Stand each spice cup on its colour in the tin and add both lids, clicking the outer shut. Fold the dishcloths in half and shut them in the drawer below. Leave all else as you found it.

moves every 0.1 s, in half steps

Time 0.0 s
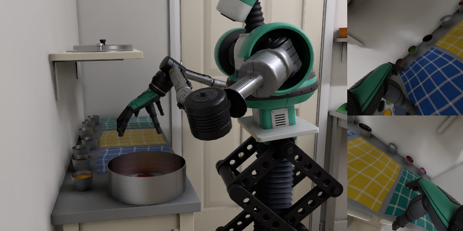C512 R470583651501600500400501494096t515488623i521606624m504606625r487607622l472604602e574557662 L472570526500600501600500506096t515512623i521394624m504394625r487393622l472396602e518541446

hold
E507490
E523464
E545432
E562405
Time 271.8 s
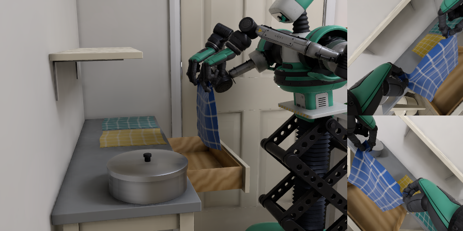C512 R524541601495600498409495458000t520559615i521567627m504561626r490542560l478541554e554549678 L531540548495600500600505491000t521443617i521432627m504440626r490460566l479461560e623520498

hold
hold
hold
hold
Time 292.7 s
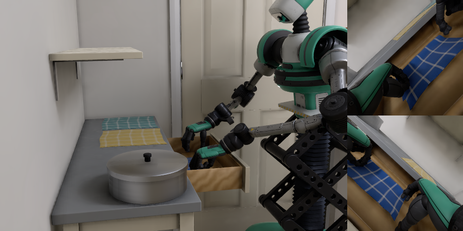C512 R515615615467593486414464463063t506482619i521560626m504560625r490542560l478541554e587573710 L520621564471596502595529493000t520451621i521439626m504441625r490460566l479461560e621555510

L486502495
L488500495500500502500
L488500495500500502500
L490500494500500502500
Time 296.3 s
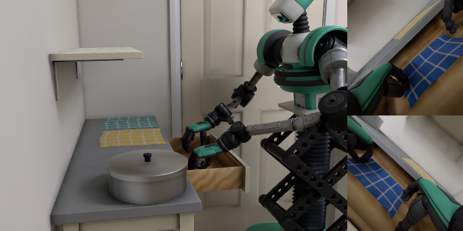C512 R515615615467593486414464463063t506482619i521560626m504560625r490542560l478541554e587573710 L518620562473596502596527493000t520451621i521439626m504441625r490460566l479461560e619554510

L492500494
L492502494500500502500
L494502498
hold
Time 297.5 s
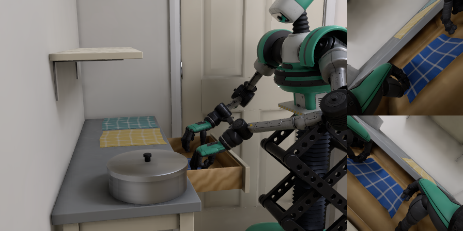C512 R515615615467593486414464463063t506482619i521560626m504560625r490542560l478541554e587573710 L522619562477597501597523496000t520451621i521439626m504441625r490460566l479461560e620553509

L550500510500498490500
L542504508500500492500
L528506507
L514510503500500498500
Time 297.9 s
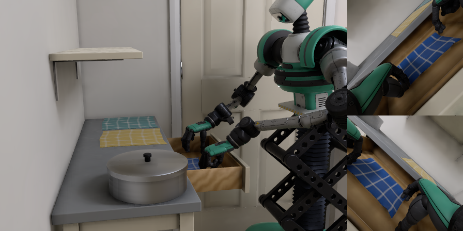C512 R515615615467593486414464463063t506482619i521560626m504560625r490542560l478541554e587573710 L530620564481598501598519496000t520451621i521439626m504441625r490460566l479461560e624552507

L506510500500500498500
L502506500
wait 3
L500500500
L500502500
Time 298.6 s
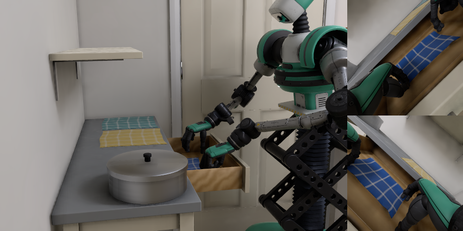C512 R515615615467593486414464463063t506482619i521560626m504560625r490542560l478541554e587573710 L531621564482598501598518496000t520451621i521439626m504441625r490460566l479461560e624552508

hold
L500502500
L502502500
L502504500
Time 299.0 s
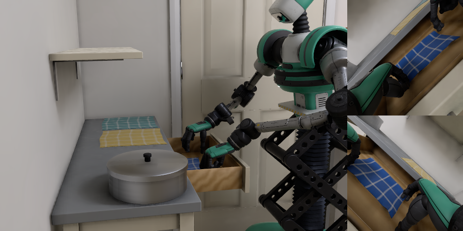C512 R515615615467593486414464463063t506482619i521560626m504560625r490542560l478541554e587573710 L531621564482598501598518496000t520451621i521439626m504440625r490460566l479461560e624553508

hold
L500502500
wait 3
L498502498
L494502496
L492502496
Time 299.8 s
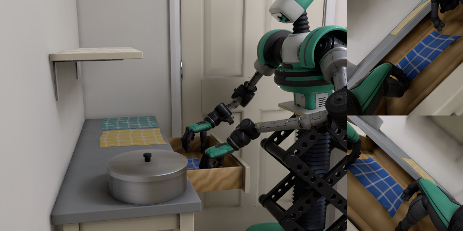C512 R515615615467593486414464463063t506482619i521560626m504560625r490542560l478541554e587573710 L530621564482598501598518496000t520451621i521440626m504441625r490460566l479461560e624553508

L490502494500500502500
L490502494
L492502494500500502500
L490502496
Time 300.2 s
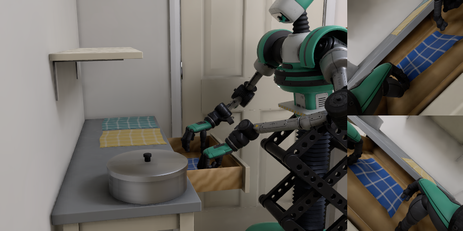C512 R515615615467593486414464463063t506482619i521560626m504560625r490542560l478541554e587573710 L528621563480598501598520496000t520451621i521440626m504441625r490460566l479461560e623553508

L490502496500500502500
L490500494
L492502494500500502500
L492502496
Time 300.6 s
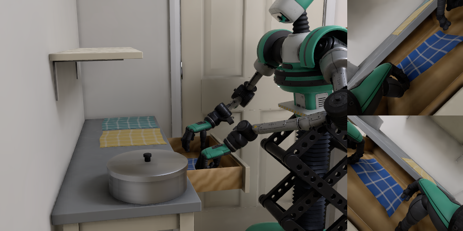C512 R515615615467593486414464463063t506482619i521560626m504560625r490542560l478541554e587573710 L526622562479598501598521496000t520451621i521440626m504441625r490460566l479461560e623553508

hold
hold
hold
L500496500
L498492500
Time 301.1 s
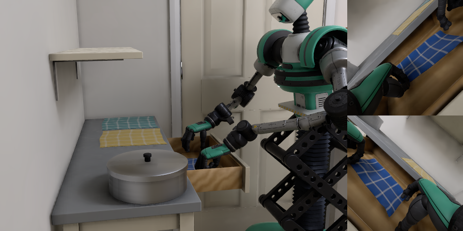C512 R515615615467593486414464463063t506482619i521560626m504560625r490542560l478541554e587573710 L526621562479598501598521496000t520451621i521439626m504441625r490460566l479461560e623553508

L496484498
L496476500
L494468500
L488464500500500502500
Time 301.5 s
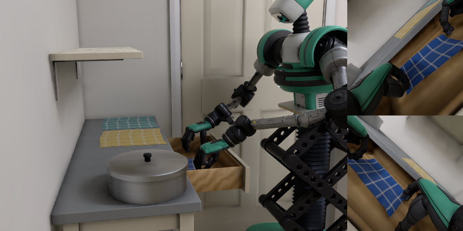C512 R515615615467593486414464463063t506482619i521560626m504560625r490542560l478541554e587573710 L525616562479598501598521496000t520451621i521439626m504441625r490460566l479461560e622551507

L482460501500500504500
L476456503500500504500
L476460501500500504500
L482470501
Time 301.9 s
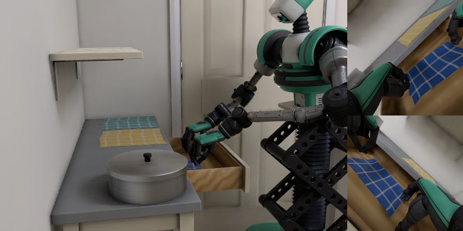C512 R515615615467593486414464463063t506482619i521560626m504560625r490542560l478541554e587573710 L520608562476597501597524496000t520451621i521439626m504441625r490460566l479461560e620550507

L490482500
hold
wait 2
R498500500 L502502500
R494500498502500496500 L504506500
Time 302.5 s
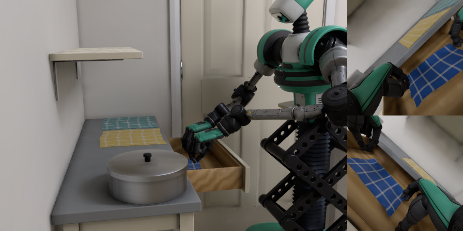C512 R515615615467593486414464463063t506482619i521560626m504560625r490542560l478541554e587573710 L519606562476597501597524496000t520451621i521439626m504441625r490460566l479461560e620549507

R492498496502500494500 L506510500500500498500
R492498496502500494500 L506510500
R492500498504500494500 L506510500500500498500
R492500498504500494500 L508510500500500498500
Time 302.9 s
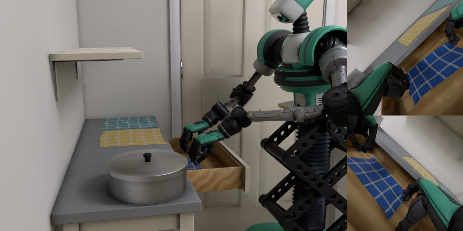C512 R513615615472595488413469462063t506482619i521560626m504560625r490542560l478541554e584573708 L520608562477597501597523496000t520451621i521439626m504441625r490460566l479461560e620550507

R494500496504500494500 L508510500
R492500496502500494500 L506508500500500498500
R492500498502500494500 L506508500
R492500498502500494500 L506508500500500498500
